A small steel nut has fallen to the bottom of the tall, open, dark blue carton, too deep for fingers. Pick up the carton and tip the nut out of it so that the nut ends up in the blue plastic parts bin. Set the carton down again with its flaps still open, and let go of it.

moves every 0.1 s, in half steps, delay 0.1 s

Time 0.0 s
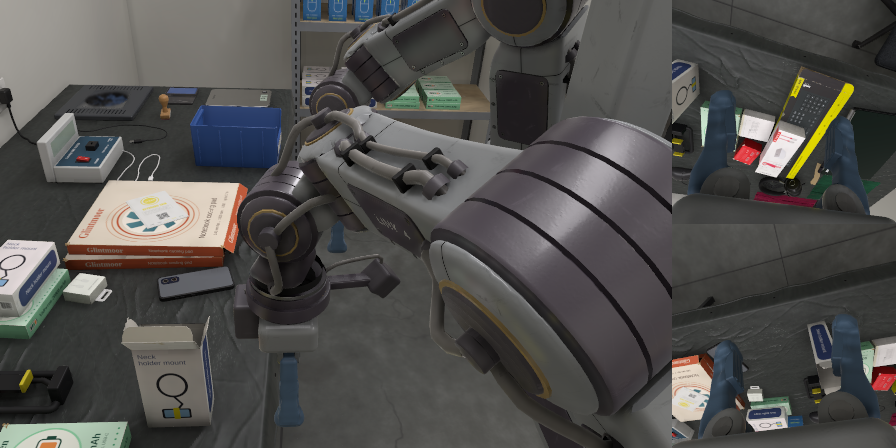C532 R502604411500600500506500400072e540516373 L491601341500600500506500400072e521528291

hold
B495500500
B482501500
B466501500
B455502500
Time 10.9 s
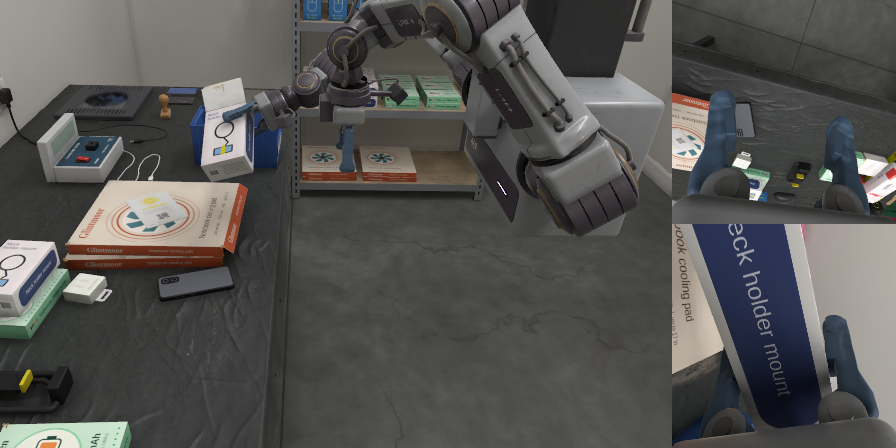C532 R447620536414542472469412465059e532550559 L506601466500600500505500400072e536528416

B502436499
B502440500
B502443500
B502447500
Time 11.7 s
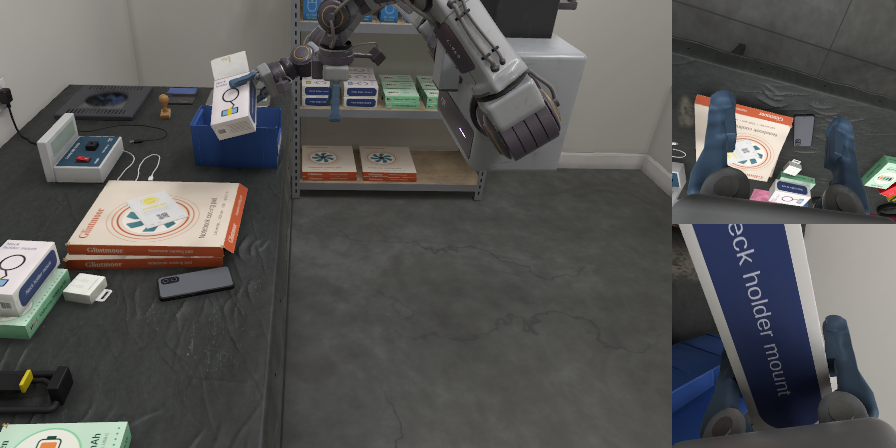C532 R443620587414542472469412465059e527550610 L502601517500600500505500400072e531528467

B501471500
B501477500
B501483500
B500489500
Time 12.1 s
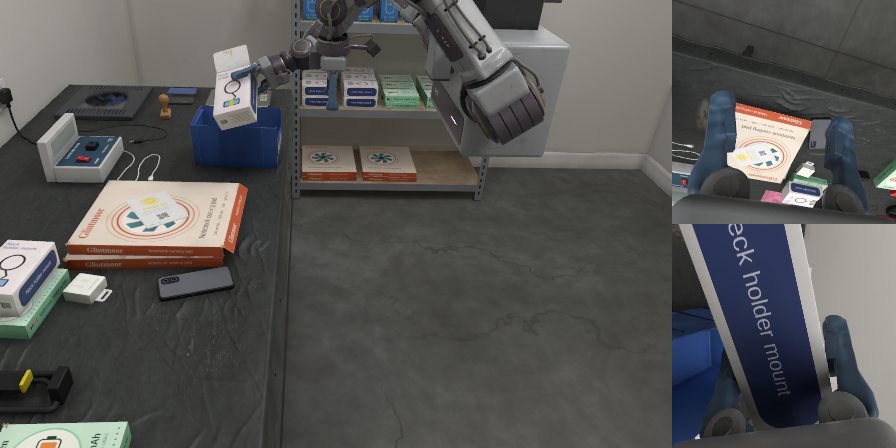C532 R442620601414542472469412465059e527550623 L500601530500600500505500400072e530528480

B500495500
hold
hold
hold
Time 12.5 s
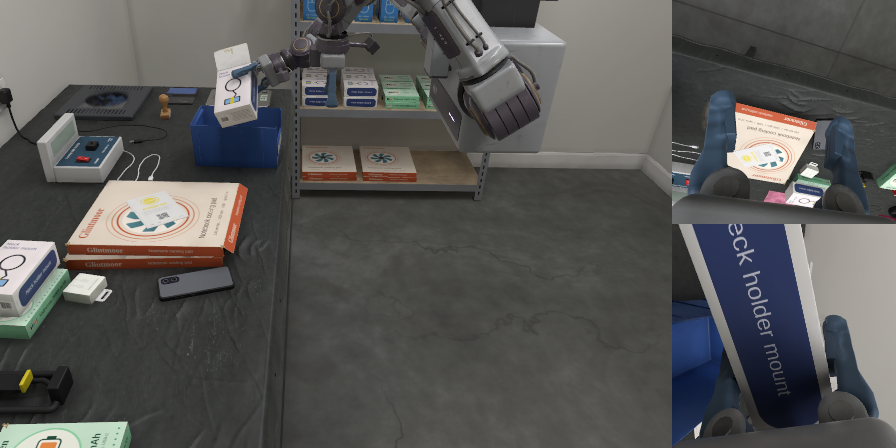C532 R442620604414542472469412465059e526550626 L500601533500600500505500400072e530528483

hold
hold
hold
R499500502491500499500
R500500504479500499500
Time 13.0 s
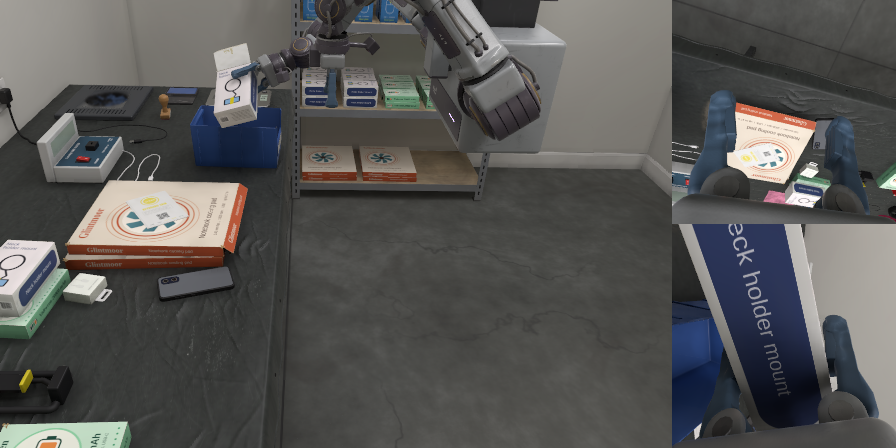C532 R442620604414542472469412465059e526550626 L500601533500600500505500400072e530528483

R498500508469500498500
R497498512462500498500
R496500514457500498500
R498500515455498497500
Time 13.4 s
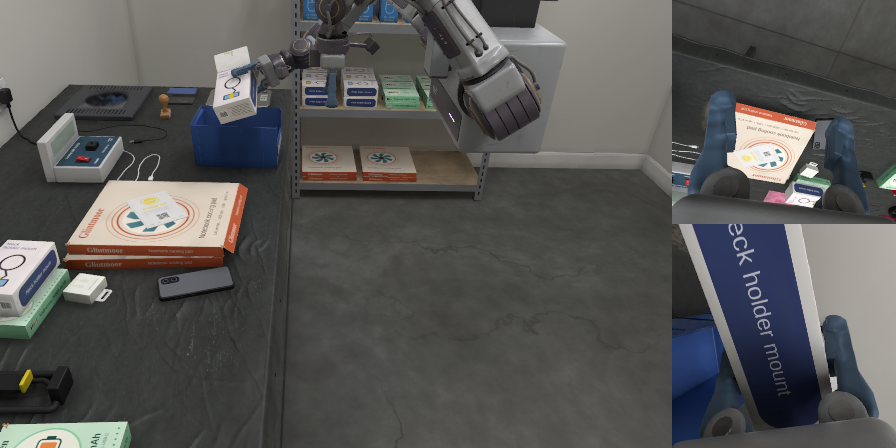C532 R441620605414538466467408480059e528554629 L500601533500600500505500400072e530528483

R497502517455498497500
R496502519455500497500
R498504520454500498500
R498504520454500498500
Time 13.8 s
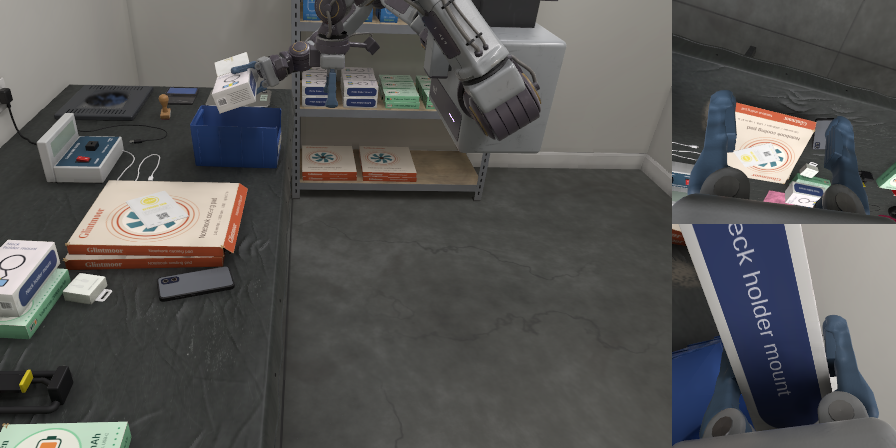C532 R440620608415529456465407506059e529563633 L500601533500600500505500400072e530528483

R499506521454500498500
R498508520455500497500
R498510522455500497500
R498510522457500498500
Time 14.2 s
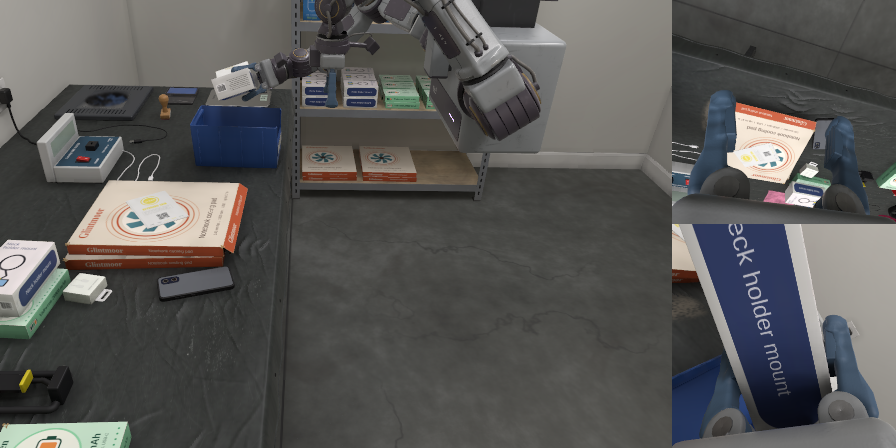C532 R440621611416517449463413532059e529572635 L500601533500600500505500400072e530528483

R499510521457500498500
R498512520460500497500
R499512518463500499500
R500512516468500499500
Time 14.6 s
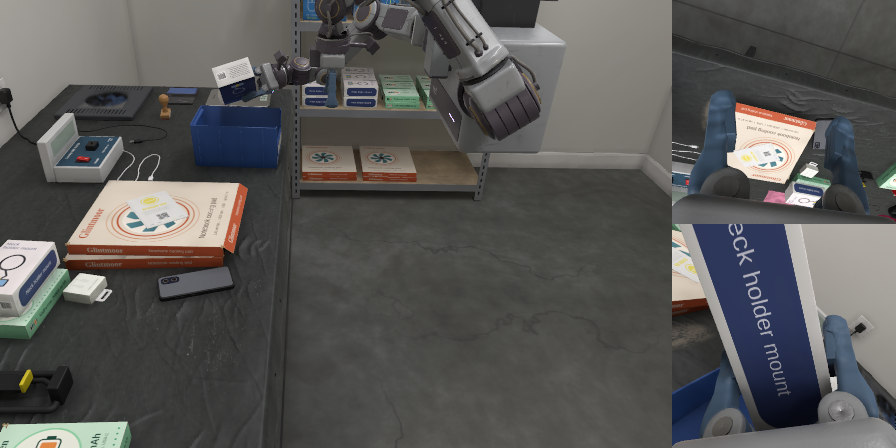C532 R439623615416506446461425553059e528583634 L500601533500600500505500400072e530528483

R501512514472502500500
R499510513475502499500
R498508511479500499500
R499508509484500500500
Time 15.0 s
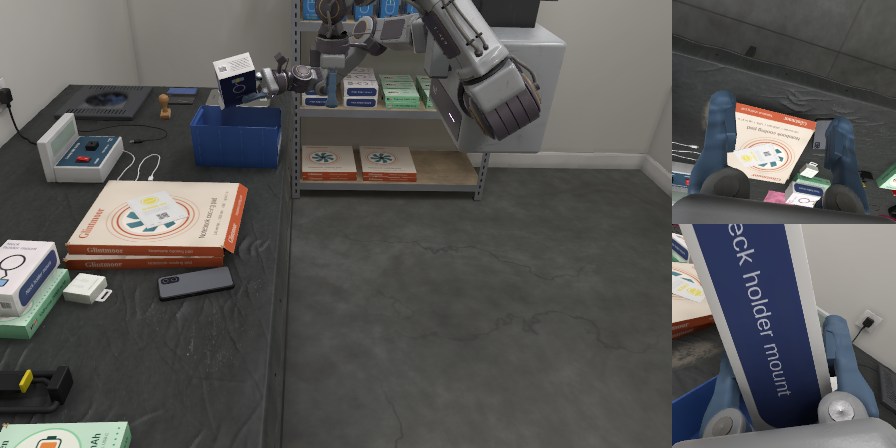C532 R439625618416496446460436566059e527593631 L500601533500600500505500400072e530528483

R500506504489500498500
hold
hold
hold
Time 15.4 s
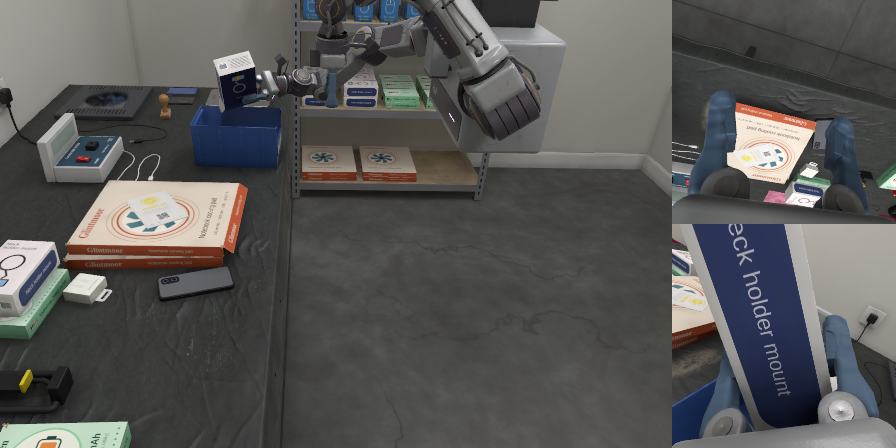C532 R439626619416493446459442571059e527598629 L500601533500600500505500400072e530528483

R500496496511500502500
R500492488521500503500
R499488483532500505500
R501488479538500506500
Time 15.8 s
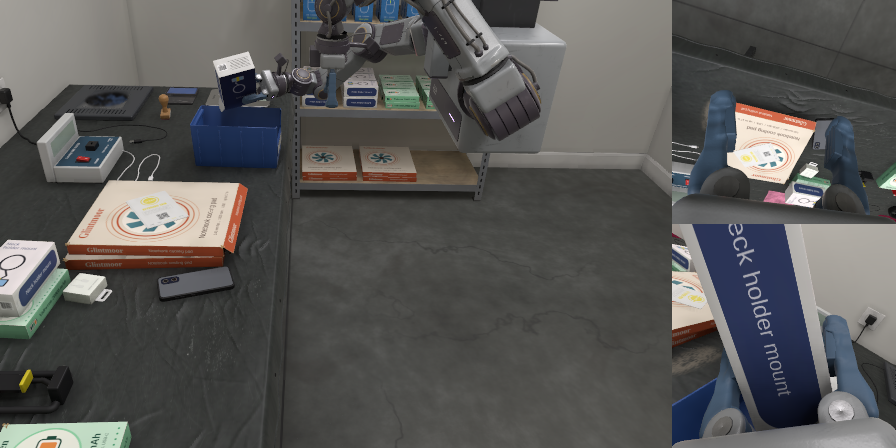C532 R439626618416495446460438568059e527595631 L500601533500600500505500400072e530528483

R501488475543498507500
R502490473545498506500
R500492472546498504500
R500492472545498506500
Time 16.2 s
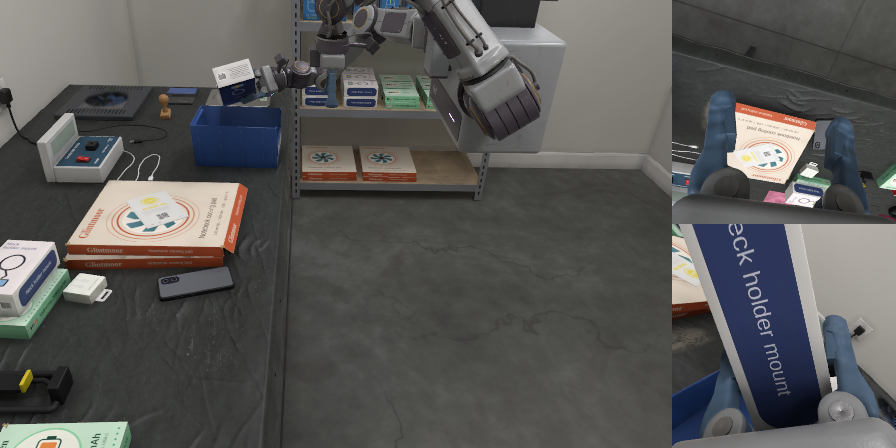C532 R439624614416505446463421550059e527583633 L500601533500600500505500400072e530528483

R501494470545498506500
R501496470545498506500
R501500470545498506500
R500502472545498506500
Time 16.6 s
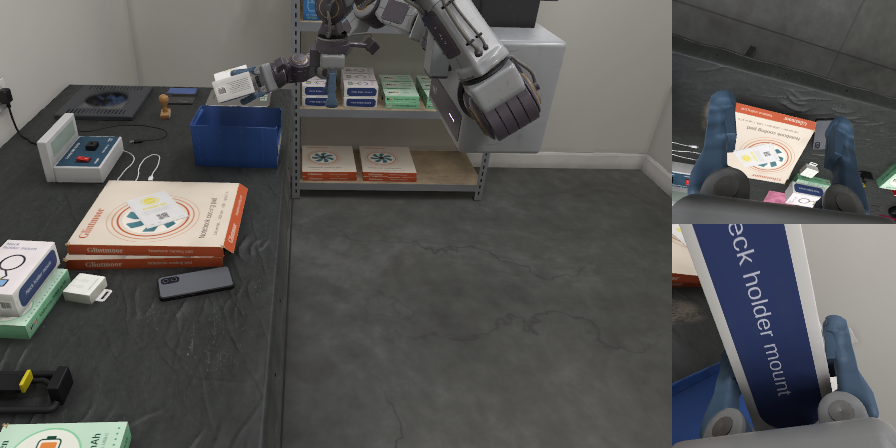C532 R439623608416516448467409525059e527573634 L500601533500600500505500400072e530528483

R499502471545500506500
R499502471545500506500
R500504469545500506500
R501506470546498504500
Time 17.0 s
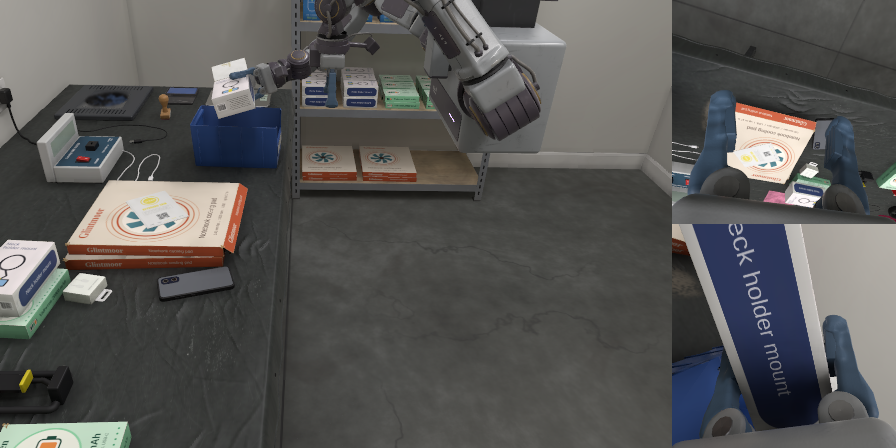C532 R439623603415527454471404499059e526565631 L500601533500600500505500400072e530528483

R500508472546498504500
R500510472545498506500
R499510474545498506500
R499512474545500506500
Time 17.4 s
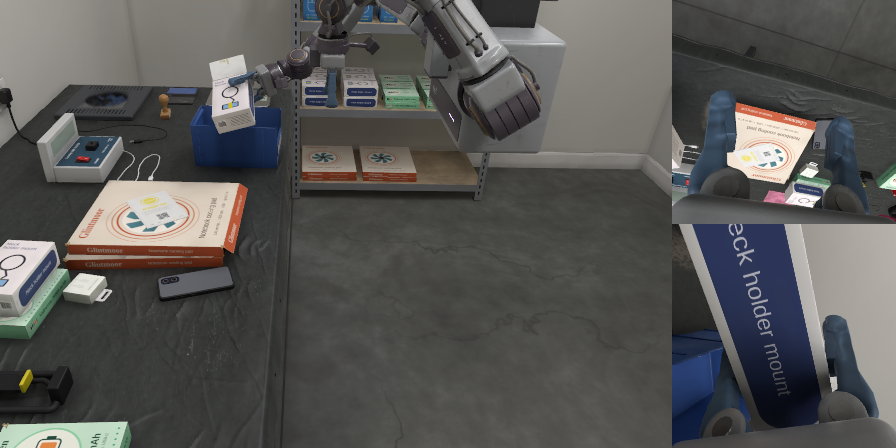C532 R440625598414535462475408471059e523558627 L500601533500600500505500400072e530528483

R499512474545500506500
R499514474545500506500
R499516474545498506500
R500520477545498506500
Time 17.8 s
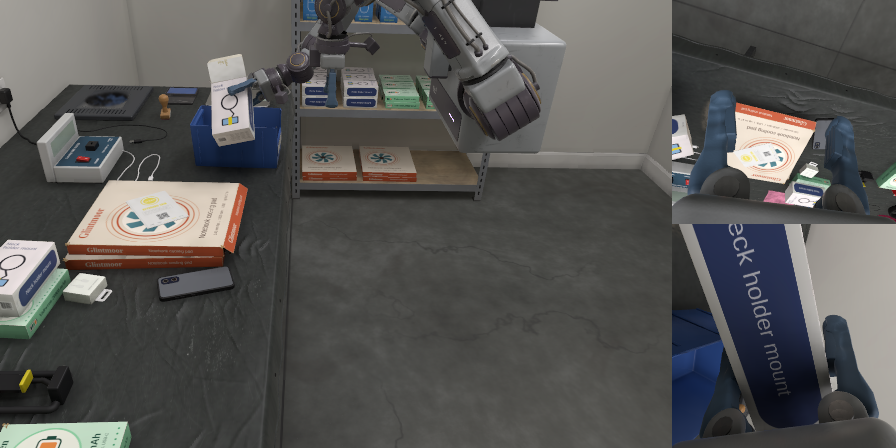C532 R440627594413540471478417449059e518554620 L500601533500600500505500400072e530528483

R501522479545498506500
R500522481545500506500
R500524484545500506500
R500524484544500508500
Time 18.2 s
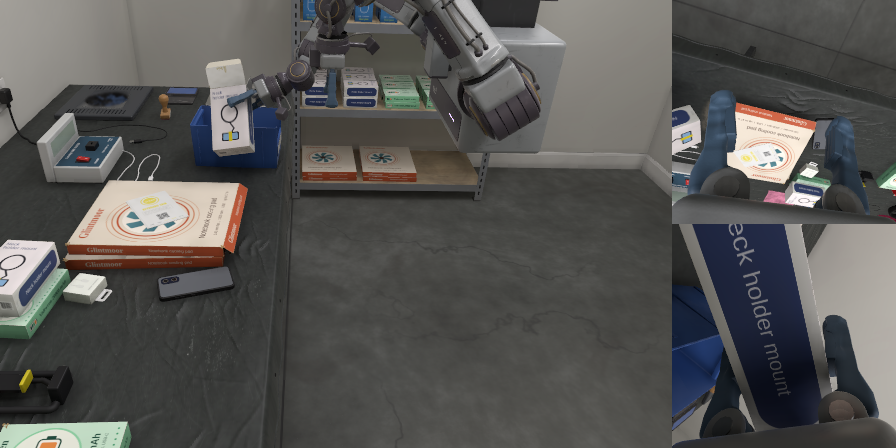C532 R440631590411543484483436425059e513552612 L500601533500600500505500400072e530528483

R499526486544498508500
R500528488545498506500
R499528490545500506500
R500526493545500506500
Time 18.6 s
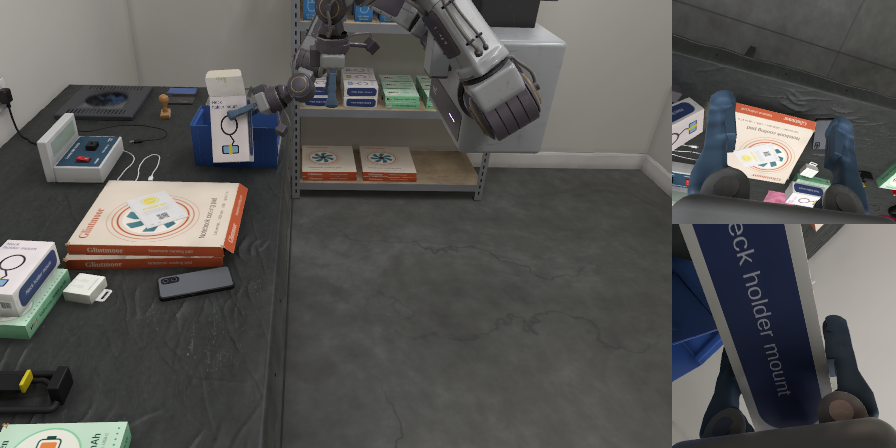C532 R440635588409542494486455412059e508554604 L500601533500600500505500400072e530528483

R500526493544500505500
R501526494541500506500
R500530496536500505500
R500534496532500505500
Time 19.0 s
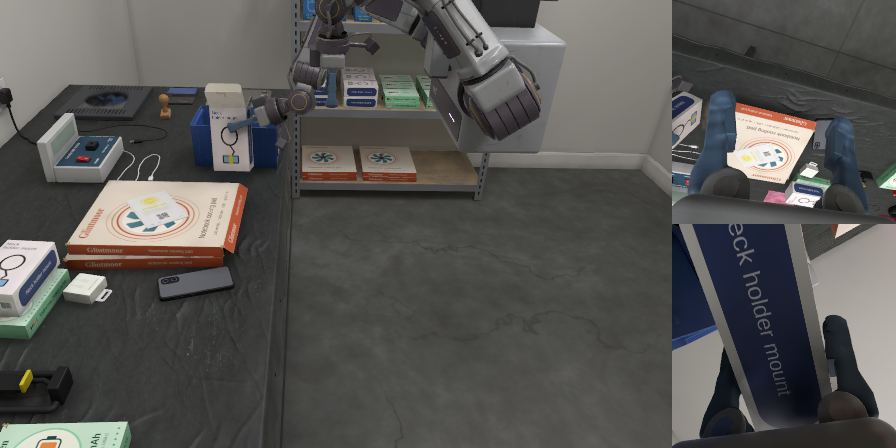C532 R439640586408538506488484402059e505558597 L500601533500600500505500400072e530528483

R499542497524500503500
R499548497513500501500
R501546498
R501536498
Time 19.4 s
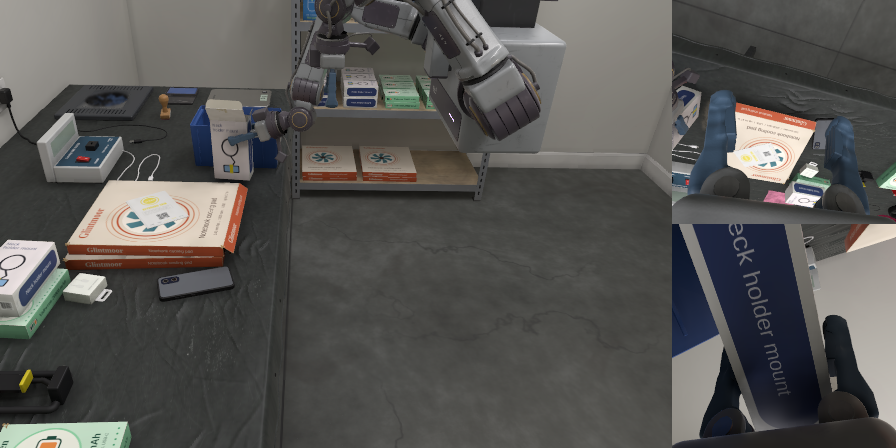C532 R439647585407534511488499401059e502566594 L500601533500600500505500400072e530528483

R503520499500500500500
R500508500
hold
hold
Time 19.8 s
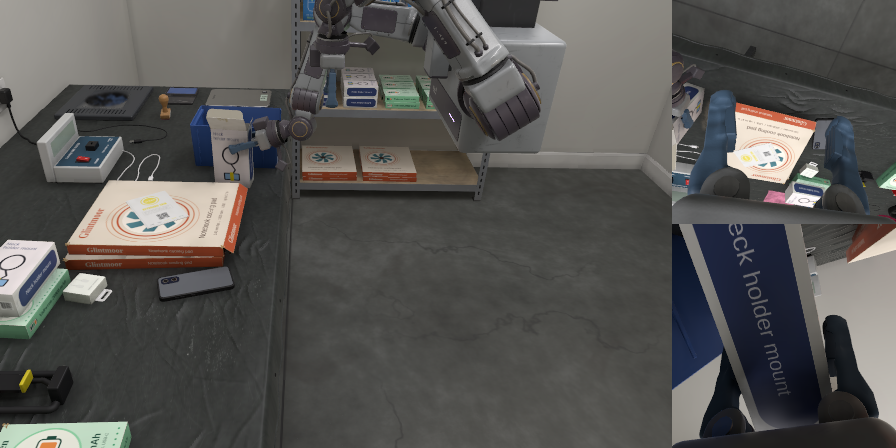C532 R439652585407534511488500401059e501570593 L500601533500600500505500400072e530528483

R500500500
hold
hold
hold
R500500500500500500513
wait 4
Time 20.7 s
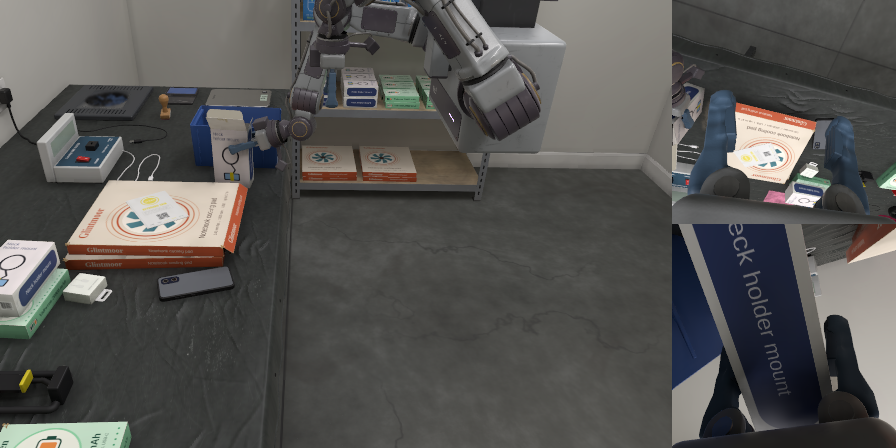C532 R439652585407534511488500401064e501571593 L500601533500600500505500400072e530528483

hold
hold
R513496498
R528488496
R550478495
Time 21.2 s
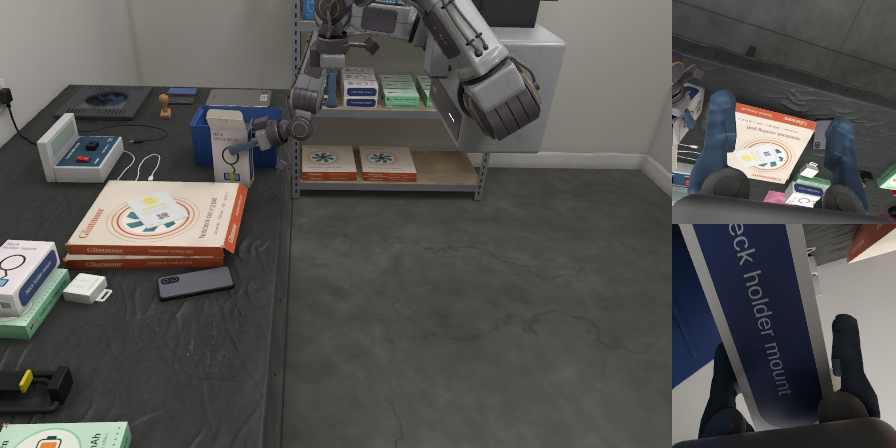C532 R440652585407534511488500401072e501570593 L500601533500600500505500400072e530528483

R568468492
R579464489
R582462488
R572466489
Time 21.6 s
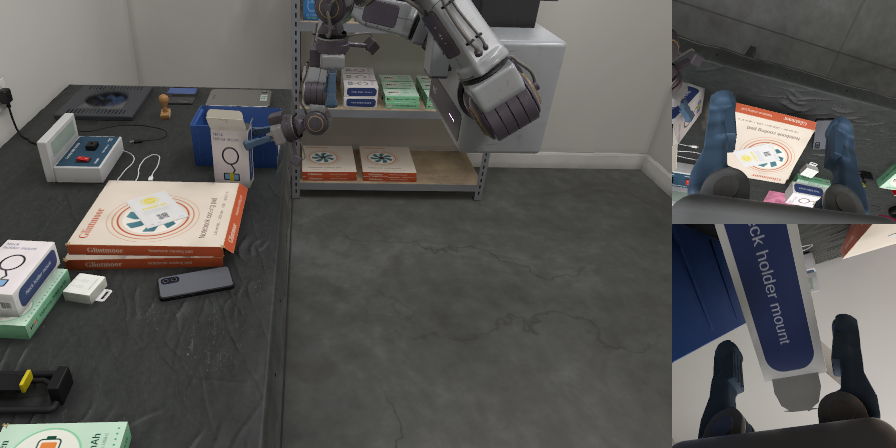C532 R451647584407534511488500401072e503565596 L500601533500600500505500400072e530528483

R558470493
R536480494
R518490497
hold
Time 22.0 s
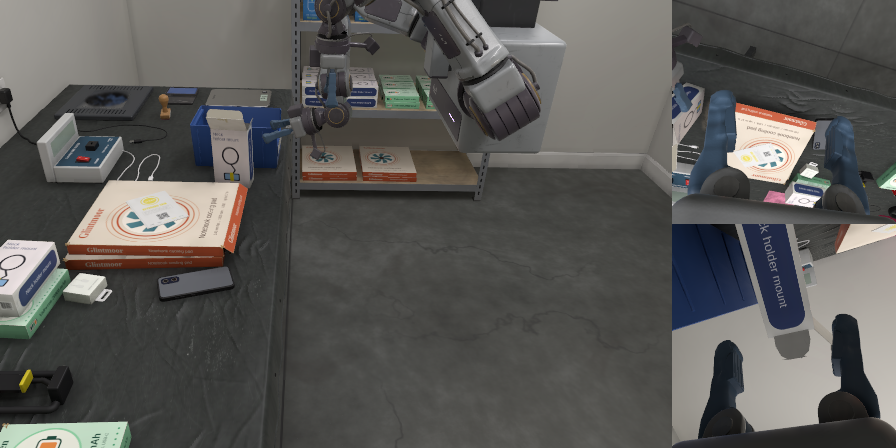C532 R462641582407534511488500401072e505561602 L500601533500600500505500400072e530528483

hold
hold
R502490508499500490500
R503480518498498480500
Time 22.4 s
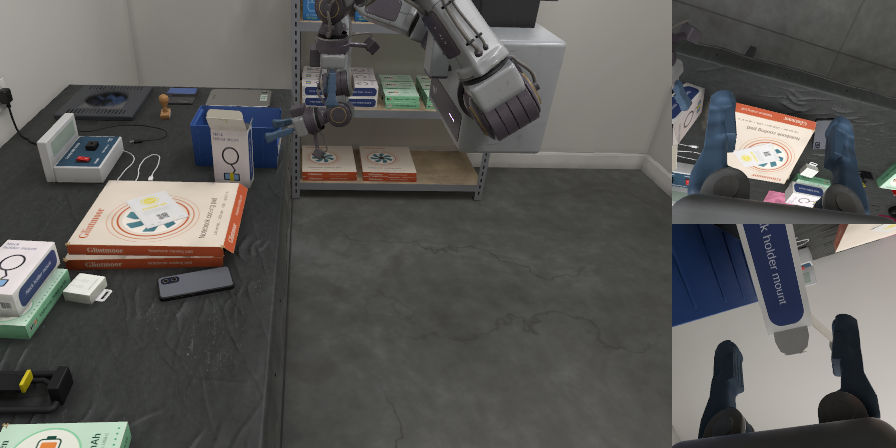C532 R463641582407534511488500401072e505562603 L500601533500600500505500400072e530528483

R504468528497498470500
R506462536496498463500e565430562
R508460542497498459500e578432568
R510460546496498456500
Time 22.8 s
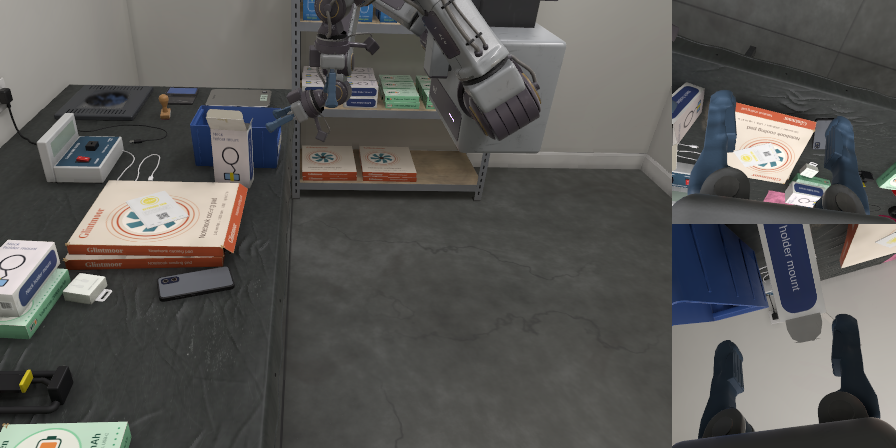C532 R463636586413548510489501401072e512552610 L500601533500600500505500400072e530528483

R510464550496498456500
R510466553494498455500
R510470557494498455500
R510472557496498456500
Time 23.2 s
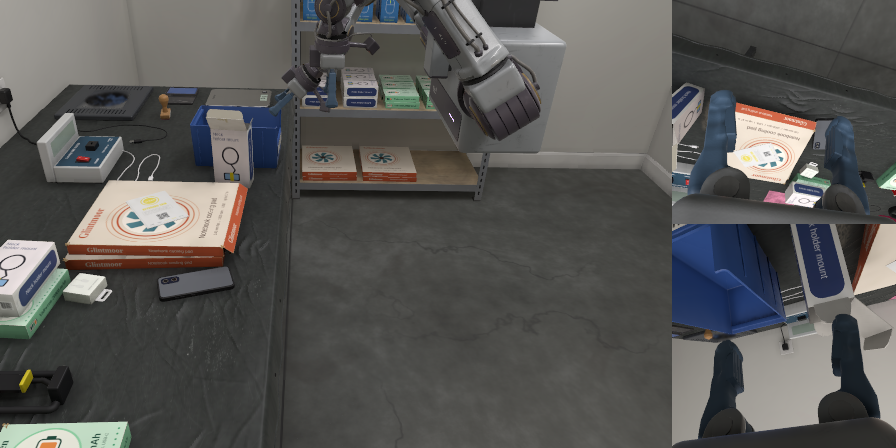C532 R465629596431572507492501400072e526541619 L500601533500600500505500400072e530528483

R509476559497498454500
R508478561497498454500
R507480562496498456500
R509482563496498456500
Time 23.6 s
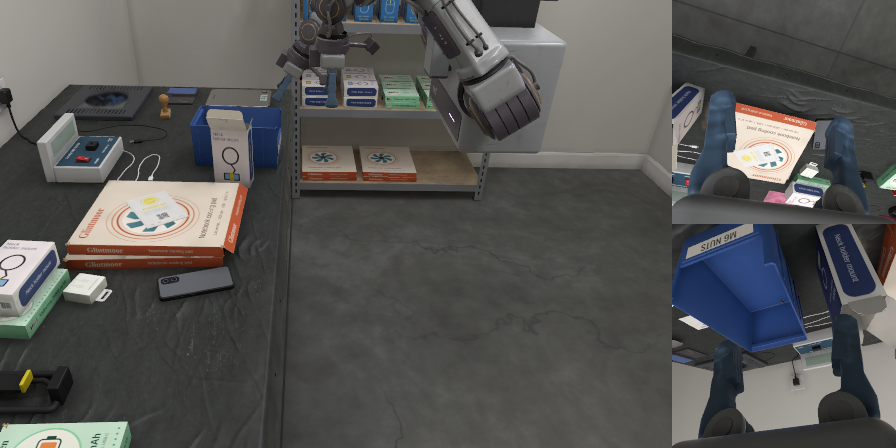C532 R467625605451587504493501400072e534536621 L500601533500600500505500400072e530528483

R508484561495498457500
R508486556497498459500
R507490546497500466500
R506492536497500473500
